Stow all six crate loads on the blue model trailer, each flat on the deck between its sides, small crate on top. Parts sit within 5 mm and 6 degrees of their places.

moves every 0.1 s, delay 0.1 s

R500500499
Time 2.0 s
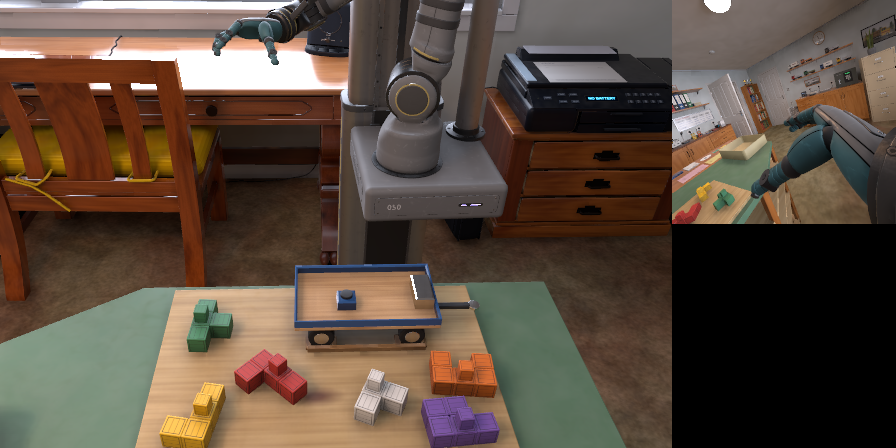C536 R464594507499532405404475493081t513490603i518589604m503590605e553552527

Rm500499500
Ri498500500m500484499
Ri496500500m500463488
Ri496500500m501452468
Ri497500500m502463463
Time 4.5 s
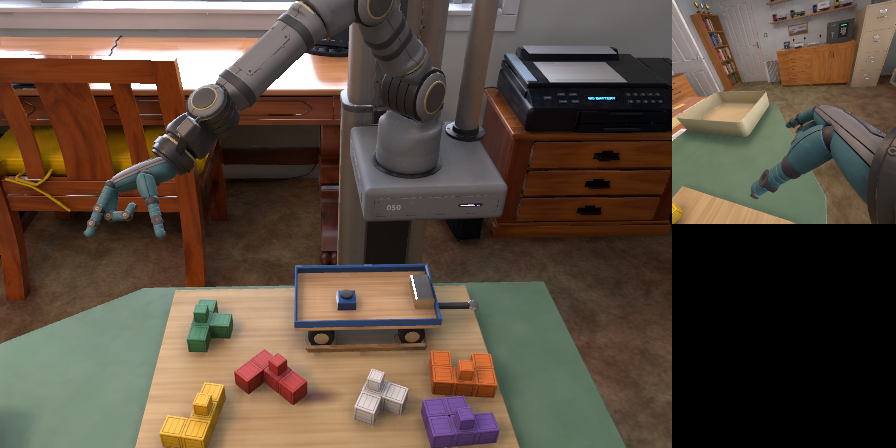C536 R433625409498561421400504505061t513489603i513589604m505537562e513565498

R569519404493507503500
R565516425493506503500
R555513446494505502500
R540509466495503501500
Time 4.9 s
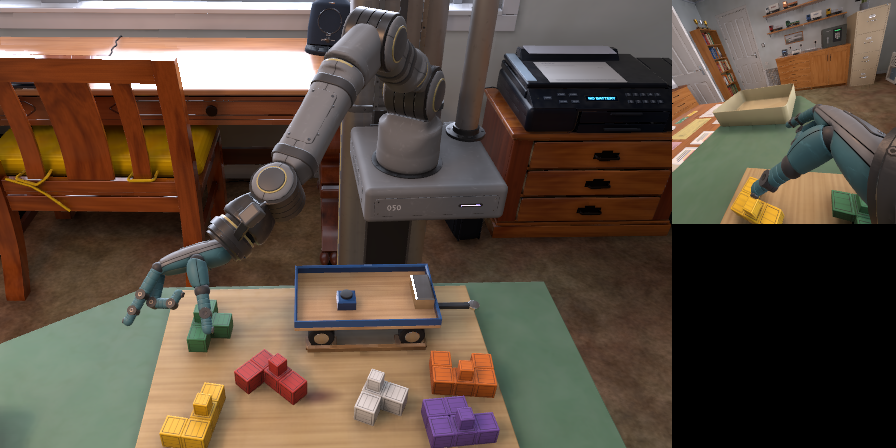C536 R456632376489555417401500513061t513489603i513589604m505537562e518577480

R523505482
hold
hold
hold
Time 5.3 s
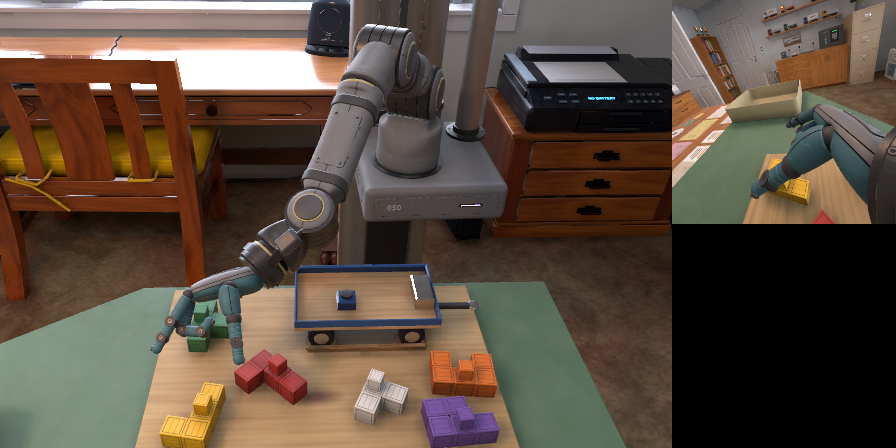C536 R464634370487551415401500515061t513489603i513589604m505537562e522582474

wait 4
R500499501
hold
hold
hold
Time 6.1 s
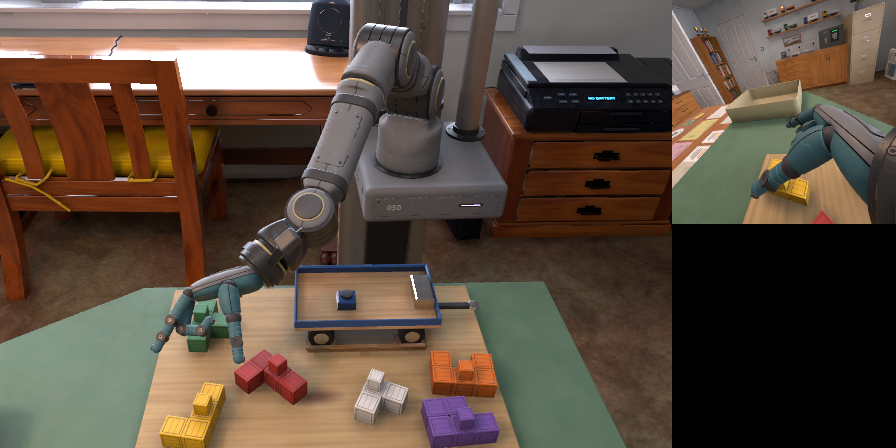C536 R464633370487551415401500515061t513489603i513589604m505537562e522582475

R500507497t500502501i500498501
R500515493500500501500t500508501i500492501
R500524491t500512501i500489501
R500528491t500512501i500488501
R501524494i500492499
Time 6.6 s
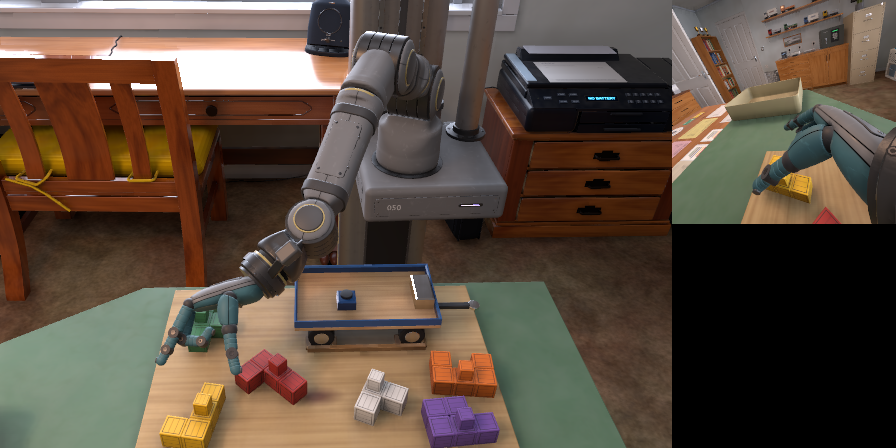C536 R463638368487551415401500515052t513495604i513581606m505537562e521585472

R501516496t500506499i500492499
R500507498t500503498i500497499
Rt500507499i500495500
Rt500502500i500495500
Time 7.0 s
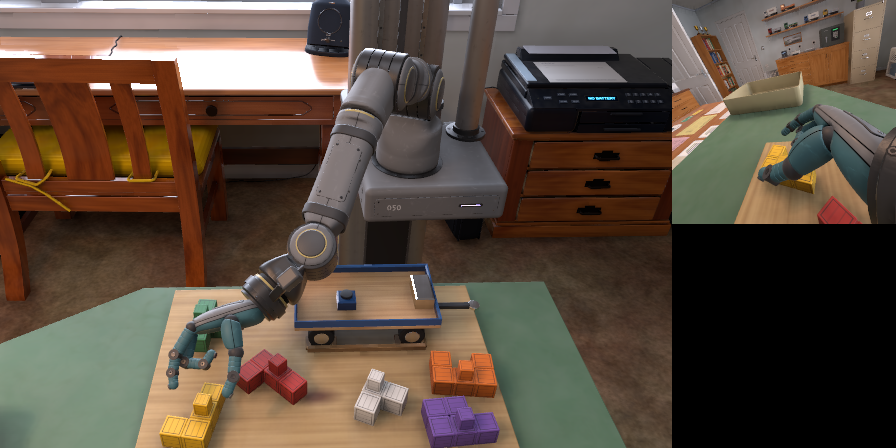C536 R464644366487551415401500515036t513505605i513571605m505537562e521590470

Rt501512499i501484498m500500498
Rt500502500i500499500m501500500
R500501500t500507500i500495500m500500499
R501507501t499501500i499499501m500500501
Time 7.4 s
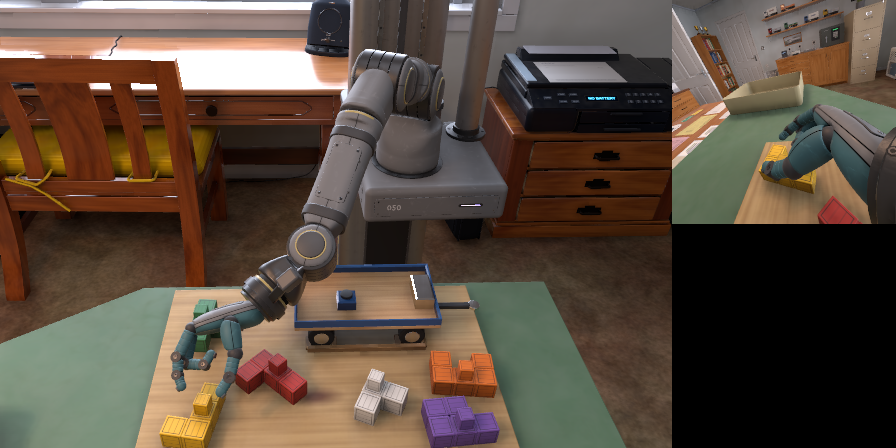C536 R464645366487551415401500515022t513513604i514560604m505537561e521590470

R501513501500499499500t499504500
R501517501t500504500i500496500
R500517500t500505500i500495500
R500513500t500504500i500495500
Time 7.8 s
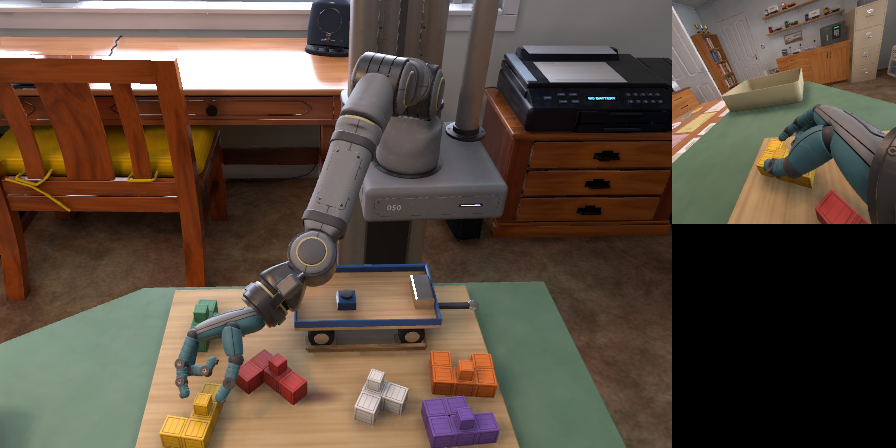C536 R464648367488551415401500514019t513516604i513559605m505537562e521592469

R500508500t500504500i500495500
Rt500504500i500495500
Rt500505500i500495500
R500500500t500505500i500495500
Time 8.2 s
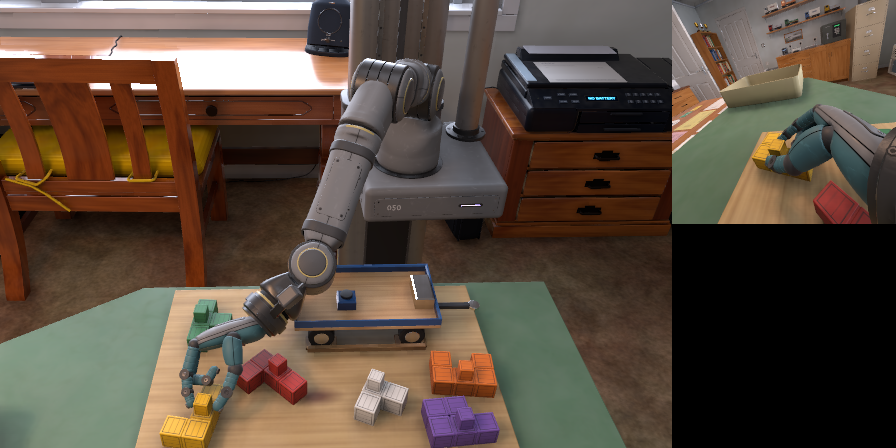C536 R464652366488551415401500514012t513521605i513554605m505537562e521594468

Rt500505500i501494500
Rt500502499i501497499
Rt500507498i501492497m500500498
Rt501511496i502488495m500500497
